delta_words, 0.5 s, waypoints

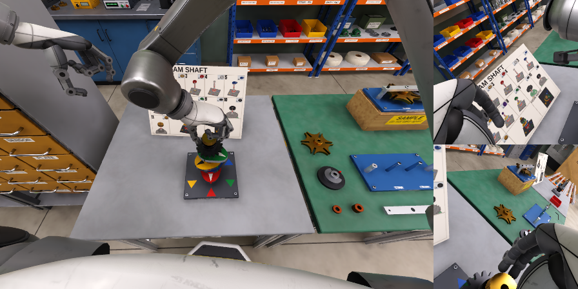R -21 381 310, 0 100 0, 97 0 26, 50, tips 13 18 134, 26 84 135, 7 84 135, -11 43 71. L -290 247 361, 19 97 -13, -54 0 -84, 34, tips 14 -16 125, 16 -86 126, 7 -47 80, -11 -44 71. Base. Head 6 53. Camera 615, 0 80 60, 100 0 0

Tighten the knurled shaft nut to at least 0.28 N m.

R left 1 up 2 ccw 47t500499500i500500500m500500500r500500500 L right 0 tipaway 0 close 1t499500500i500500501m500500500r500500500
